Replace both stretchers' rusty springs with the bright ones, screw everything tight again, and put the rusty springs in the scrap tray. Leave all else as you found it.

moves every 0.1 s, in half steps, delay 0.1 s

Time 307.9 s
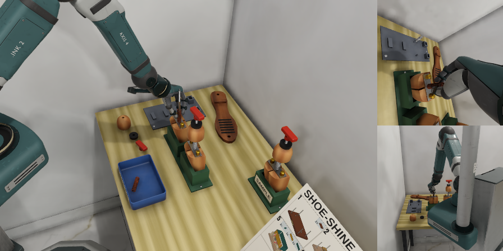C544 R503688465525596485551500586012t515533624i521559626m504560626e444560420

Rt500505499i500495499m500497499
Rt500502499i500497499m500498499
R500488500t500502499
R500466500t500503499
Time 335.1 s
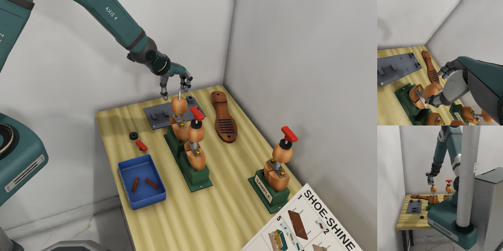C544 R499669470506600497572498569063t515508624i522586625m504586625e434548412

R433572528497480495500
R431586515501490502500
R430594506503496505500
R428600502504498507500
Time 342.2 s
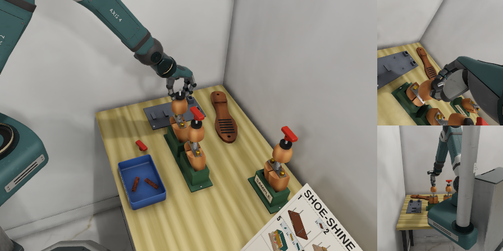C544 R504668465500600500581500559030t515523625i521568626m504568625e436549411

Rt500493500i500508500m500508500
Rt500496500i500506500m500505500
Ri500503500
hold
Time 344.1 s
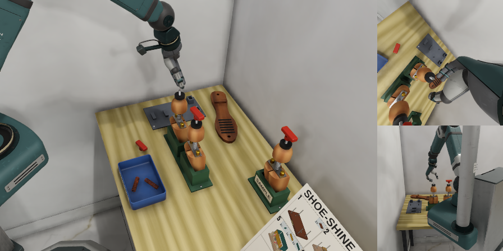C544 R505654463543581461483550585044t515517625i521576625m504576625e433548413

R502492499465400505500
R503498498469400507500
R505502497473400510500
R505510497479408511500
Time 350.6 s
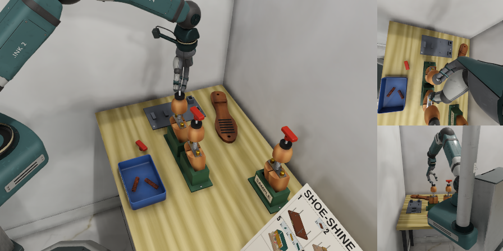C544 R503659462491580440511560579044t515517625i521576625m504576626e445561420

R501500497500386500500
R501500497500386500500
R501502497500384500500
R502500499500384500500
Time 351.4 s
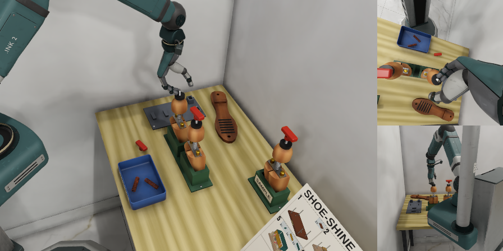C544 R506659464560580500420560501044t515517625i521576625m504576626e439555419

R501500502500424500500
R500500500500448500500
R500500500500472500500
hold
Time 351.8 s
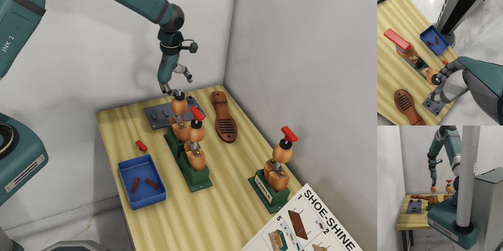C544 R506659465553580529430560462044t515517625i521576625m504576626e438554417

hold
hold
R500510500
R502518499
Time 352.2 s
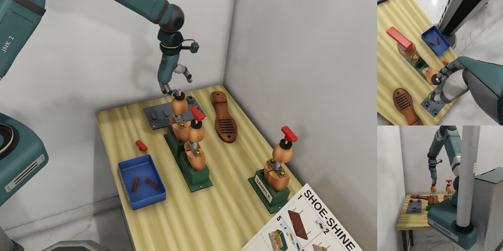C544 R506660465553580529430560461044t515517625i521576625m504576626e438553417

R502522499500502500500
R500522500500508500500
R501520502500528500500i500504501m500504501
R502516503500552500500i500507501m499508502
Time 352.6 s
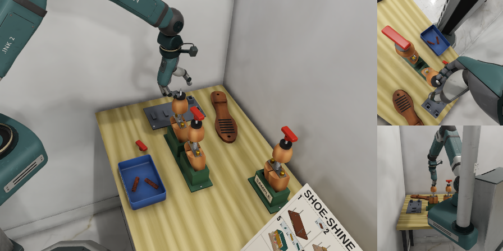C544 R506662465554580527428560464037t515517625i521570624m505570624e439555417

R502516503500580500500i500510502m499510503
R503514501500602500500i501512502m499511503
R503514501500612500500i501513502m499513503
R503516501500616500500i501514501m499513503
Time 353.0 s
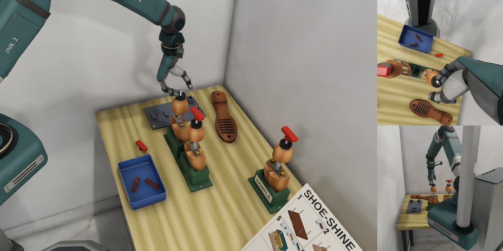C544 R506662463559580490421560513038t515517625i521570625m504571623e440557420

R501516502500616500500i501515501m499514503
R503518501500616500500i501515501m499514503
R503518501500618500500i501515501m499514504
R502520499500618500500i502515501m499514504
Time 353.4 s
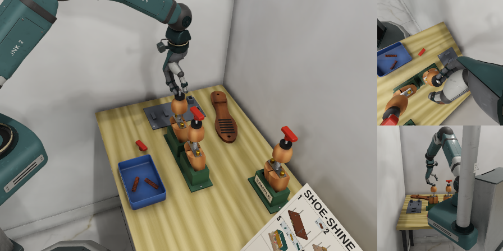C544 R504662463532580449458560568041t515517625i521572625m504573624e443560422

R502520499500618500500i502516501m499515504
R501520497499618503500
R502522496499618503500i502516501m499515503
R501522497499616503500i502516501m499515503
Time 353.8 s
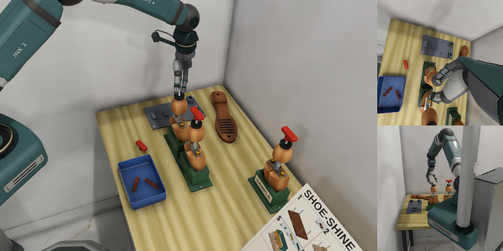C544 R503661463483581443524559577042t515517625i521574625m504574625e446563421

R498522497498616504500
R498522497499618506500i502517501m498515503
R498524497499618506500m498515503
R498524497499618506500
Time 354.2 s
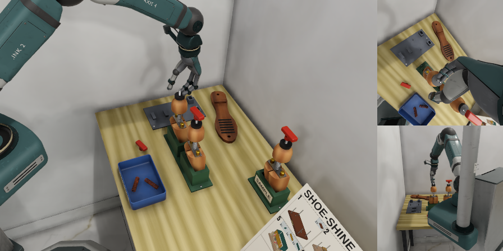C544 R502661464447581477574558533043t515517625i521575625m504576625e447562419

R496524498499618506500
R496524498497616507500i502516500
R497524499497616507500
R496524500499618506500i502516500
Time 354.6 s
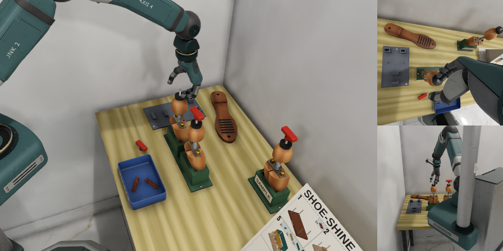C544 R503661466447581527573559467044t515517625i521576626m504576625e445558415

R496524500499618506500
R495526503499616506500
R497526502498616504500m498514503
R497524502499616503500
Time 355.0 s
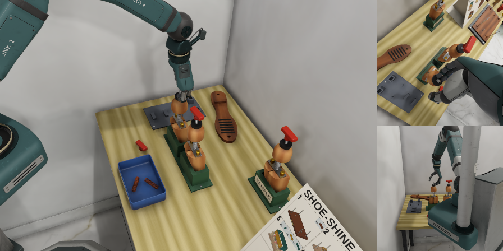C544 R504661466485580559522561424044t515517625i521576625m504577625e442555414

R497526502499614503500
R498524504499606503500i503516500
R499522506498586501500
R501518506500560500500m498513502
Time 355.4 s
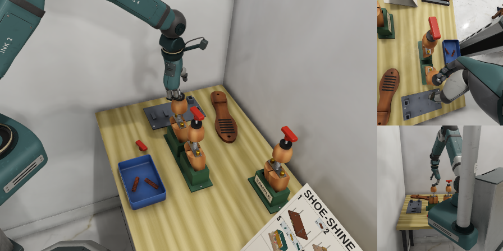C544 R506661466530580552460560431045t515517625i521577625m504577626e440554415

R504506507500530500500i502515500
R507494507500504500500
R503492505502472499500i501510500m498508501
R497492499502440499500i501505500m499503501
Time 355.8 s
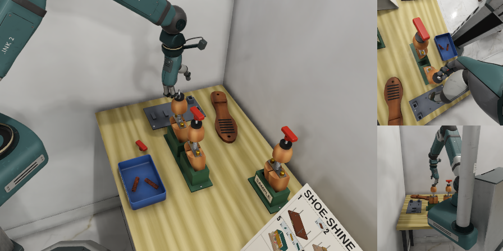C544 R507659466537580547450559437054t515517625i523587626m503586627e439554416

R496494498502414499500i500501500m500499500
R500498500502396499500i499493500m501492499
R501500502500388500500i498488500m502490498
R499502503500384500500i498489500m501492498
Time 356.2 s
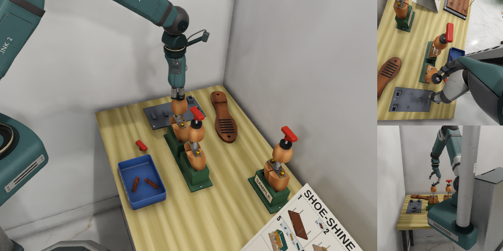C544 R505659467500580560499560420052t515517624i522586626m503583627e439553414

R498502501500384500500m501495499
R498500501502384499500
R498502501500384500500i500499500
R497502502500384500500
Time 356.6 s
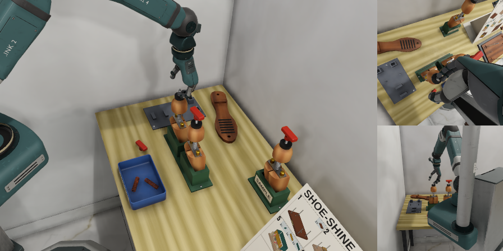C544 R503659466455580540560560447045t515517625i521577626m504576626e443555414

R497502502500386500500
R498500501502386499500
R497500499500384500500
R497502499500384500500
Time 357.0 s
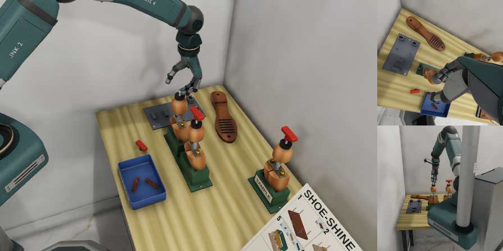C544 R501659465440580492579560510044t515517625i521577626m504576626e445559416

R497502499500384500500
R499502498500384500500
R498500497500384500500
R498500497500386500500
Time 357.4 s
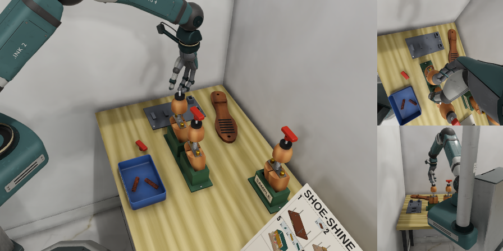C544 R502659463467580449543560567044t515517625i521577626m504576626e446562419

R501500497500386500500
R501502497500384500500
R501502497500384500500
R501500497500384500500
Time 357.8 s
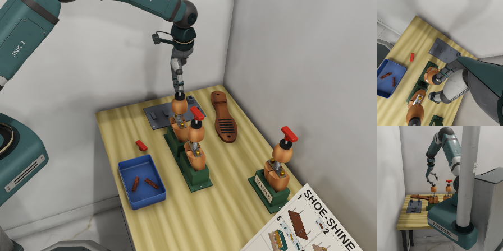C544 R504659462517580442478560577044t515517625i521577626m504576626e444561421

R501500497500386500500
R502502499500386500500
R502502499500384500500
R503500498498384501500
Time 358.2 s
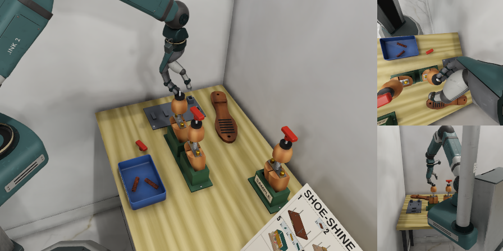C544 R506660463555580475428560534044t515517625i521577626m504576626e441557420

R503500498498390501500
R503502501500402500500
R502500503500424500500
R501500502500448500500
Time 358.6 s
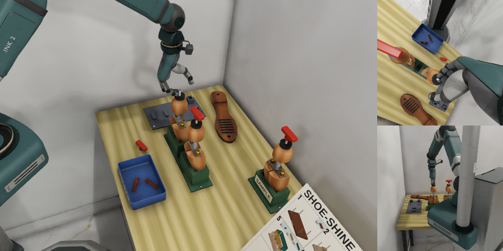C544 R506660465557580520425560474044t515517625i521577626m504576626e439554418

R500500500500474500500
R500500500500492500500
hold
R500500500500500500500
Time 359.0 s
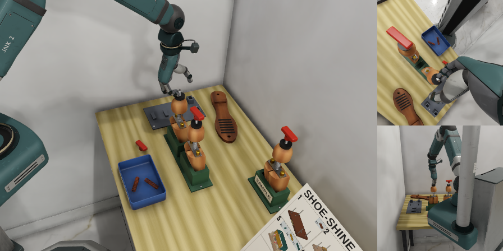C544 R506660465553580529430560461044t515517625i521577626m504576626e439554417

hold
R499502498
R500510500
R500518500
R500522500500502500500
R499522498500506500500m500501500
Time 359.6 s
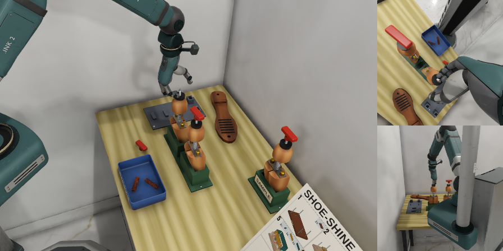C544 R506661465553580529430560461043t515517625i521575625m504575625e439554417

R500520500500526500500m500504501
R503518501500552500500i500507501m500507502
R504516502500580500500i501510501m500509502
R501514502500600500500i501512501m500511503
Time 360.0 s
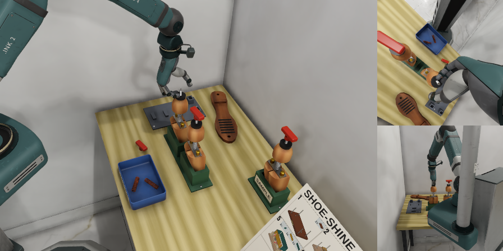C544 R506663464557580518424560476037t515517625i521569624m504569623e440555418

R501514502500612500500i501513501m500512503
R503516501500616500500i501514502m499513504
R503516501500618500500i501514501m499513504
R503516501500618500500i501515501m499514504
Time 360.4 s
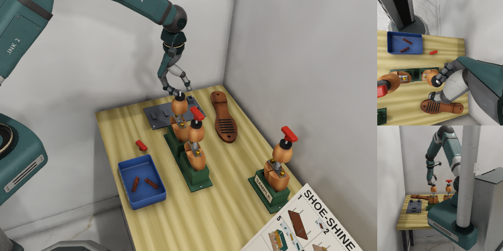C544 R505662463554580473429560536039t515517625i521571624m505571623e441558421

R502518499500616500500i501515501m499514504
R502520499500616500500i501515501m499514504
R502520499498618501500i501516501m499515504
R501520497499618503500m499515503
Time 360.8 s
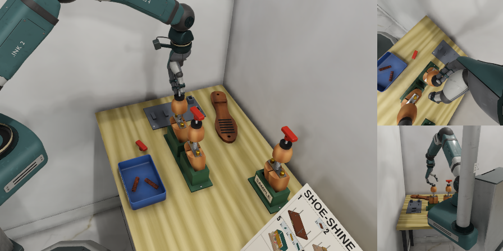C544 R504662463515580442481560578041t515517625i521573625m504573624e444562422

R501520494499618503500i501516501m499515503
R500522496499618503500m499516503
R501522497498616504500i501516501
R499522498499616506500i501516501m499515503
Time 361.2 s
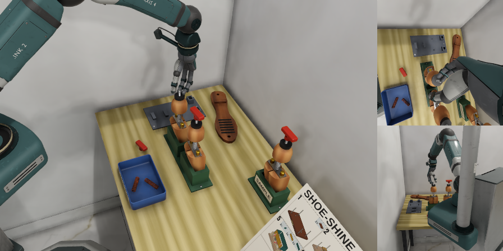C544 R502662463467581452547558566043t515517625i521575625m504575625e446562420

R498522497499618506500i501516501m499515503
R496524498499618506500
R496524498497618507500i501516500
R496524498497618507500
